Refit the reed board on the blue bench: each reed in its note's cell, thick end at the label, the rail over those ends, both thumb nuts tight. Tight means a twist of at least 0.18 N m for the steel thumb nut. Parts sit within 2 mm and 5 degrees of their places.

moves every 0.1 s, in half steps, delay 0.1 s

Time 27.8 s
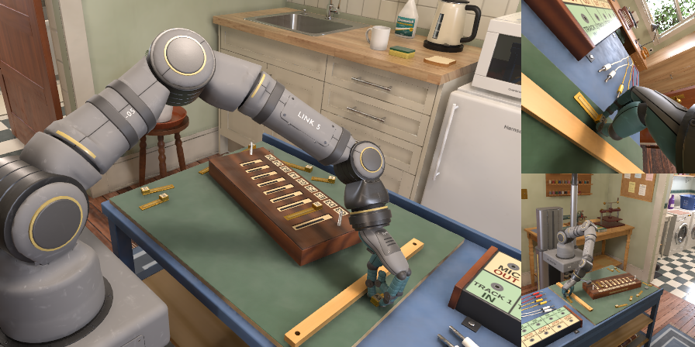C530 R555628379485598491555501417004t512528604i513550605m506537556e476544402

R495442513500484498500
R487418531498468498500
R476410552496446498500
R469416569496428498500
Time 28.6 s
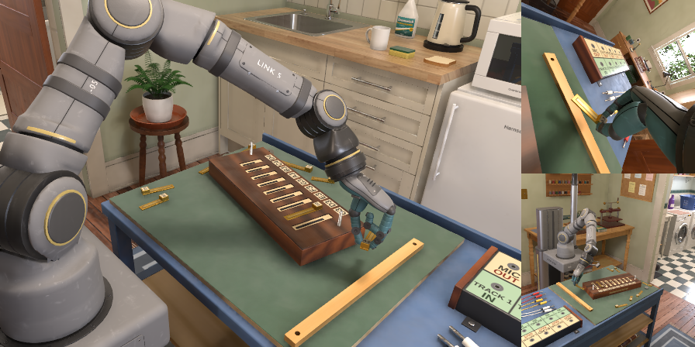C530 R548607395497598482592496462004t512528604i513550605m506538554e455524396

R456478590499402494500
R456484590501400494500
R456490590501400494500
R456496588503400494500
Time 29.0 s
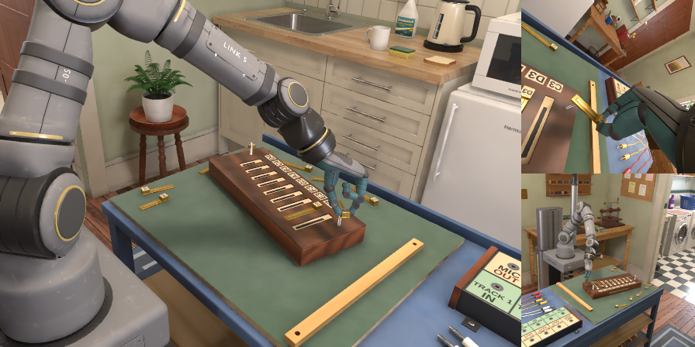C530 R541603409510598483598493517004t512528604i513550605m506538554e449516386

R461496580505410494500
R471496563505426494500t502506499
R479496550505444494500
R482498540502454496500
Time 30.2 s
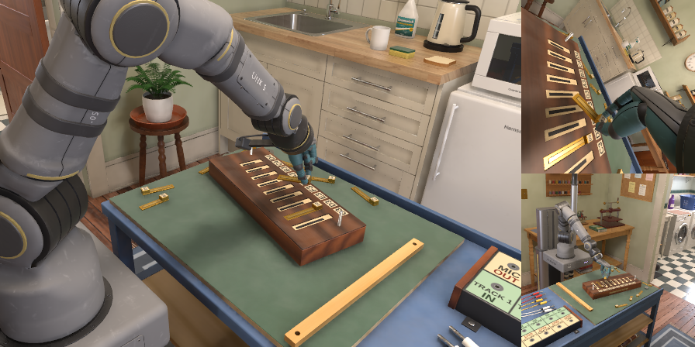C530 R529605436522597505537486592004t513528604i513550605m506538554e473519356

R465518587510404499500
R467524581510408501500
R470532573508416501500
R476536558506434501500
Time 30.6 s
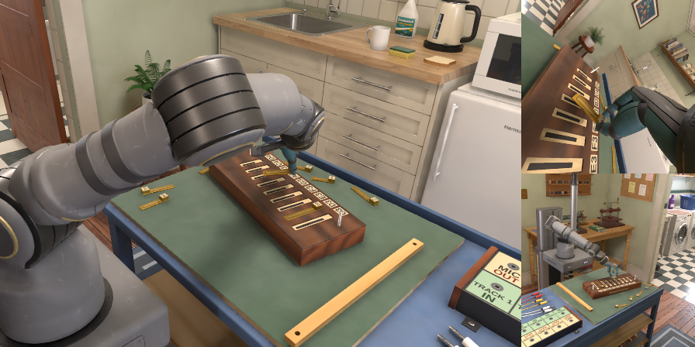C530 R523608451515597522480481596004t513528604i513550605m506538554e497548348

R482536540504454500500
R488526523504474500500
hold
hold
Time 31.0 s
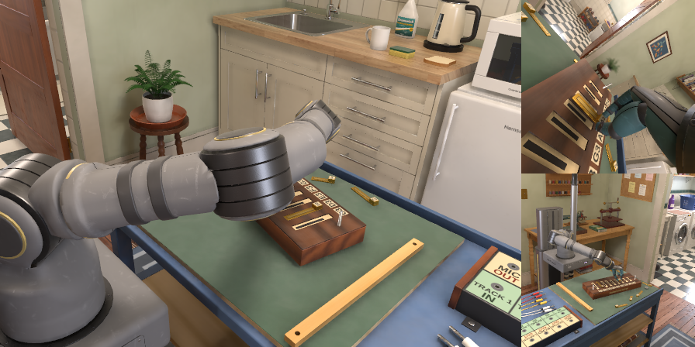C530 R519613458508596527456479587004t513528604i513550605m506538554e501559352

Rt500506498
hold
hold
R504508500495498506500
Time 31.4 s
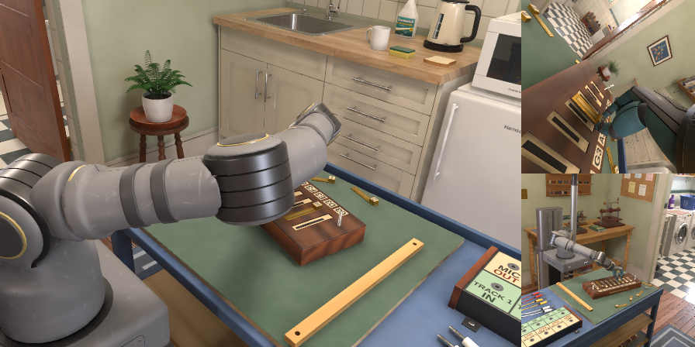C530 R519614458508596528455478587004t513528604i513550605m506538554e501559352

R508514501493494507500
R508516501493488507500
R506512499496480504500
R502506496498476502500
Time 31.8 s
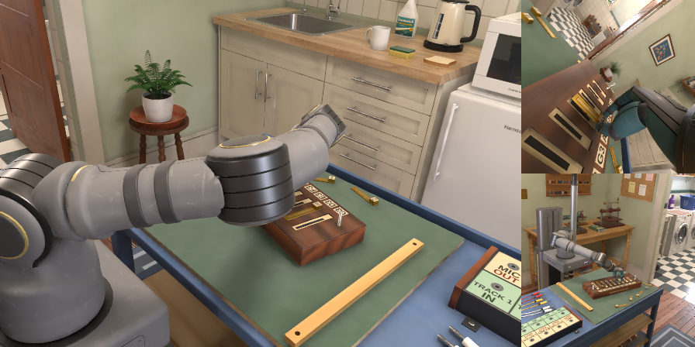C530 R520615458504597525453479586004t513528604i513550605m506538554e502561355

R503504494498476502500
R500502496496484502500
R498502496494492501500
R496502500490500499500
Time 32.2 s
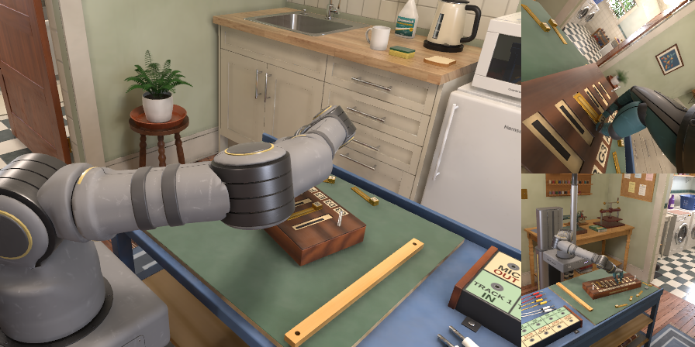C530 R520617458500597524443480580004t513528604i513550605m506538554e503565359

R498502502484504498500
R500502504477508493500
R499502506473510491500t500505499i501495499
R499502506479508492500t500501500i500498500
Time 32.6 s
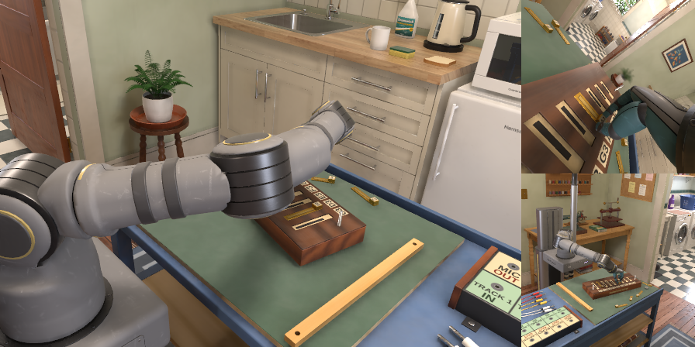C530 R520617458502599514444489582004t513528604i513550605m506538554e502560363

R500500504t500499500i500501500
Rt500498500
Rt500498500i500502500
Rt500497500i500502500
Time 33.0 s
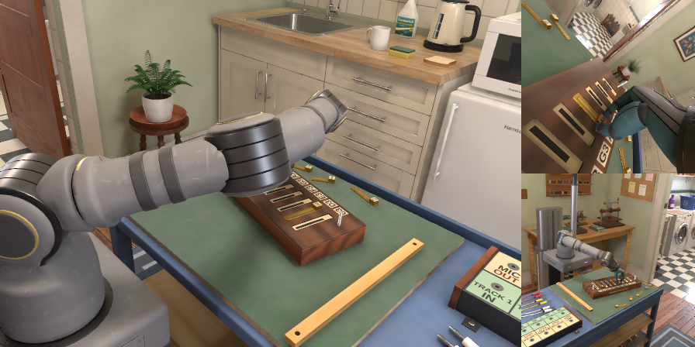C530 R520617458505600507446497584006t513526604i513552605m506538554e501558365

Rt500497500i500503500
Rm500500501
Rm500500502
Ri500501500m500499506
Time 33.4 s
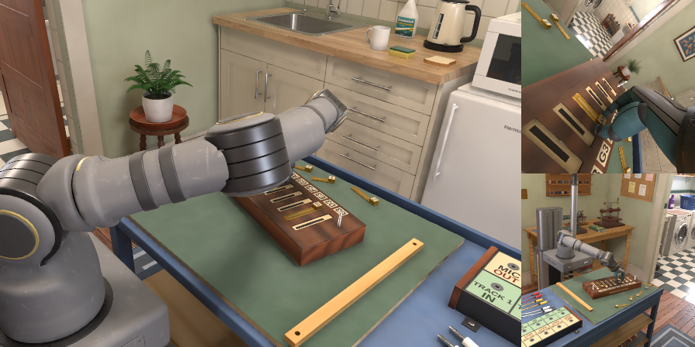C530 R520617458505600507446497584011t513523604i513555606m506538555e501558365

Rm500498504
Rt500499500m500499504
Rm500499503
Rm500500502
Ri499501500m500500502
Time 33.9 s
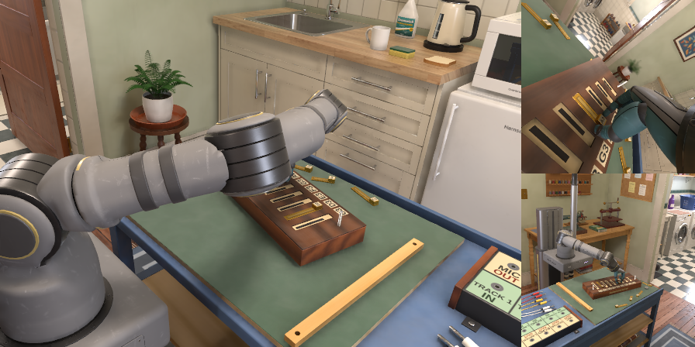C530 R520617458505600507446497584011t513523604i513556606m506536562e501558365

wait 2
R488484499500492500500t500499500i500501500
R472468499498484500500
R440462500498464500500
R407468500496446502500t500499500
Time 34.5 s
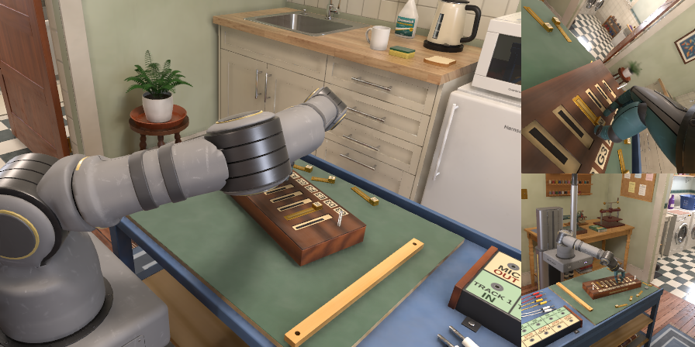C530 R519615458505600507444497583012t513522604i513557606m506536562e501557365

R381482499496430502500
R365494500496422504500
R355504499496416504500e495514546
R353510498494414503500e492518557
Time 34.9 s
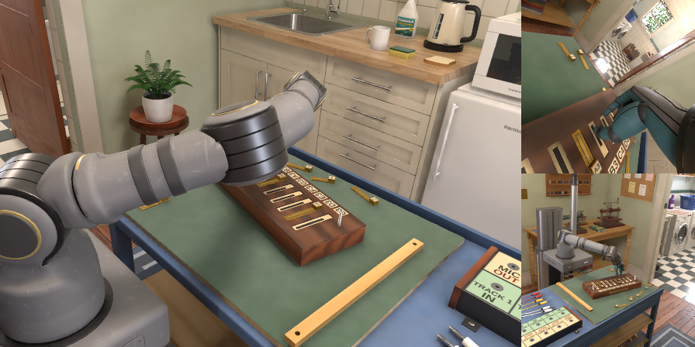C530 R501612458502600506419498559013t513521604i513557606m506536562e500556368

R353516498494414501500
R355520501494414499500
R353522500496416500500
R355524499496416500500
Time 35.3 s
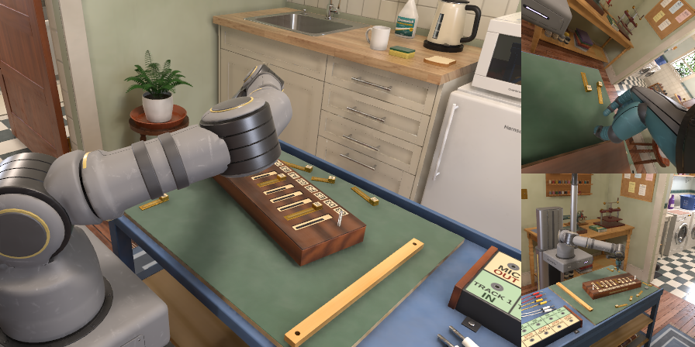C530 R474614458499600503400499508013t513521604i513557606m506536562e497559382

R363524498496422500500
R375524499496428498500
R401520500496442498500
R428514498498458498500
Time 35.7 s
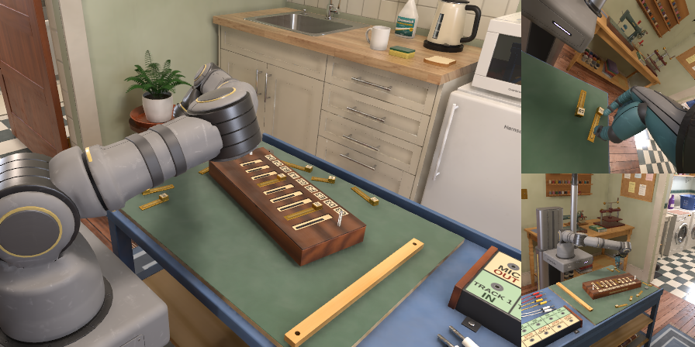C530 R452618458499600500406499465013t513521604i513557606m506536562e490561395

R458508498498476500500
R480502498500488500500
hold
hold
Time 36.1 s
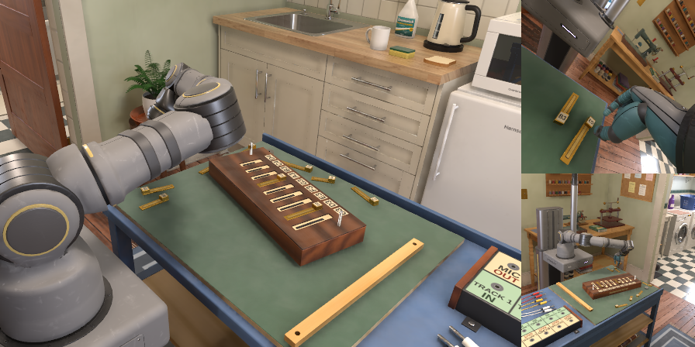C530 R445620458500600499413500451013t513521604i513557606m506536562e487562399

hold
R505512494e507512495
R507526491502500502500
R507536489
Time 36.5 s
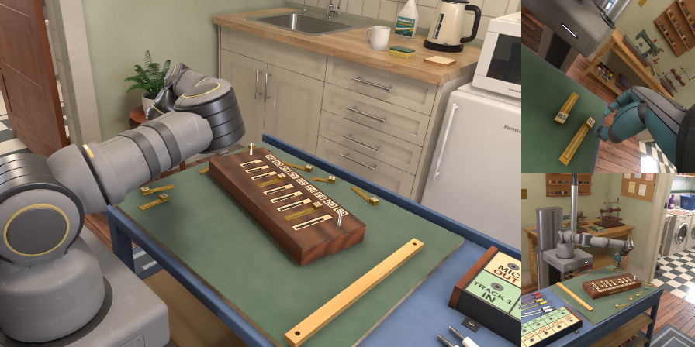C530 R445621457500600499413500451013t513521604i513557606m506536562e487562399

R507534491
R505528494
R502522496
hold
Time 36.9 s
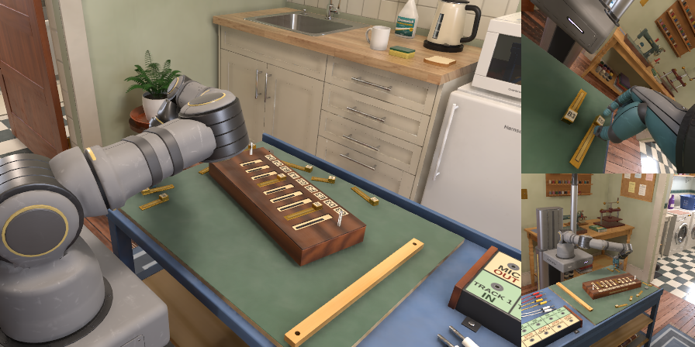C530 R446627456499600500413499451013t513521604i513557606m506536562e489565398

R500506498
hold
Rt500502501i500496500
Rt500504500i500494500
Rt500505500i500494500
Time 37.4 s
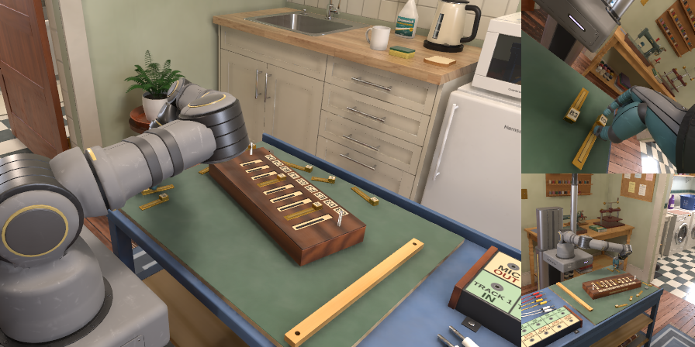C530 R446627456499600500413499451012t513522605i513555606m506536562e489565398

Rt500506500i501494500
Rt500505500i500499500
Rt500505500
Rt500506500i500500499
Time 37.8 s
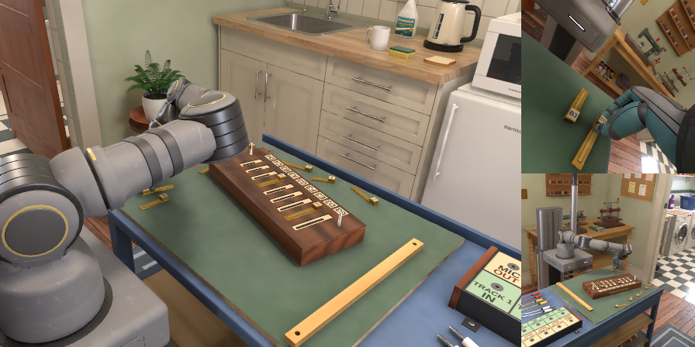C530 R446627456499600500413499451006t513526605i513552606m506536562e489565398

Rt500504499i501492498
Rt501507498i502488497m500500498
Rm500500497
hold
Ri501491497m500500497
Rm500500497
